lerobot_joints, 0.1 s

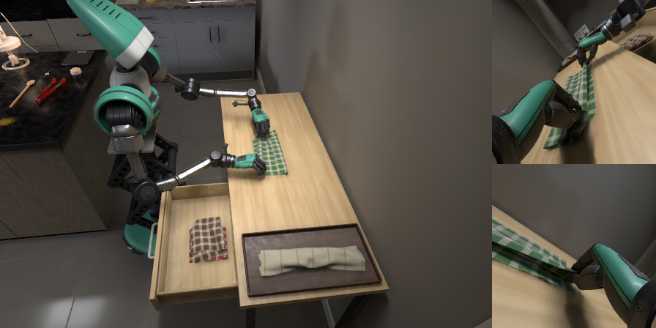R joints 2 26 -28 105 -53 -42 79, 547 -200 888, 69 -13 -71, 70 -13 70, 0, tips 14 43 124, 17 54 126, 4 52 126, -13 47 121, -28 49 109. L joints 44 15 -29 58 88 -69 -75, 571 39 888, 7 -40 -91, -18 90 -41, 0, tips 15 -38 124, 23 -50 126, 3 -48 125, -13 -47 122, -28 -49 110. Torso joints 318. Base. Camera 354 -1139 1863, 9 71 -70, 99 -12 0
{"right_j1.pos": 2.5, "right_j2.pos": 26.3, "right_j3.pos": -27.7, "right_j4.pos": 105.2, "right_j5.pos": -53.4, "right_j6.pos": -42.4, "right_j7.pos": 78.7, "right_grip.pos": 0, "right_thumb_x.pos": 13.9, "right_thumb_y.pos": 43.0, "right_thumb_z.pos": 124.1, "right_index_x.pos": 16.9, "right_index_y.pos": 54.2, "right_index_z.pos": 126.2, "right_middle_x.pos": 4.4, "right_middle_y.pos": 52.2, "right_middle_z.pos": 125.7, "right_ring_x.pos": -12.7, "right_ring_y.pos": 46.8, "right_ring_z.pos": 121.4, "right_little_x.pos": -28.0, "right_little_y.pos": 48.8, "right_little_z.pos": 108.7, "left_j1.pos": 44.1, "left_j2.pos": 15.4, "left_j3.pos": -29.0, "left_j4.pos": 58.5, "left_j5.pos": 87.7, "left_j6.pos": -68.5, "left_j7.pos": -75.2, "left_grip.pos": 0, "left_thumb_x.pos": 14.6, "left_thumb_y.pos": -38.5, "left_thumb_z.pos": 124.2, "left_index_x.pos": 22.7, "left_index_y.pos": -49.7, "left_index_z.pos": 125.5, "left_middle_x.pos": 3.3, "left_middle_y.pos": -48.2, "left_middle_z.pos": 124.9, "left_ring_x.pos": -12.9, "left_ring_y.pos": -46.7, "left_ring_z.pos": 121.8, "left_little_x.pos": -27.9, "left_little_y.pos": -49.0, "left_little_z.pos": 109.5, "t1.pos": 317.7, "forward.pos": 0.0, "left.pos": 0.0, "turn_left.pos": 0.0}

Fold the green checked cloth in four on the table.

{"right_j1.pos": 2.5, "right_j2.pos": 26.3, "right_j3.pos": -27.7, "right_j4.pos": 105.2, "right_j5.pos": -53.5, "right_j6.pos": -42.4, "right_j7.pos": 78.7, "right_grip.pos": 0, "right_thumb_x.pos": 18.0, "right_thumb_y.pos": 68.7, "right_thumb_z.pos": 112.1, "right_index_x.pos": 19.2, "right_index_y.pos": 36.2, "right_index_z.pos": 119.6, "right_middle_x.pos": 4.5, "right_middle_y.pos": 44.3, "right_middle_z.pos": 122.2, "right_ring_x.pos": -12.6, "right_ring_y.pos": 46.8, "right_ring_z.pos": 121.1, "right_little_x.pos": -27.9, "right_little_y.pos": 49.2, "right_little_z.pos": 109.2, "left_j1.pos": 44.1, "left_j2.pos": 15.4, "left_j3.pos": -29.0, "left_j4.pos": 58.5, "left_j5.pos": 87.6, "left_j6.pos": -68.5, "left_j7.pos": -75.2, "left_grip.pos": 0, "left_thumb_x.pos": 15.6, "left_thumb_y.pos": -40.5, "left_thumb_z.pos": 122.2, "left_index_x.pos": 21.7, "left_index_y.pos": -55.7, "left_index_z.pos": 125.6, "left_middle_x.pos": 4.3, "left_middle_y.pos": -57.2, "left_middle_z.pos": 124.8, "left_ring_x.pos": -12.9, "left_ring_y.pos": -55.7, "left_ring_z.pos": 121.8, "left_little_x.pos": -29.0, "left_little_y.pos": -60.0, "left_little_z.pos": 109.5, "t1.pos": 317.7, "forward.pos": -0.2, "left.pos": 0.0, "turn_left.pos": 0.0}
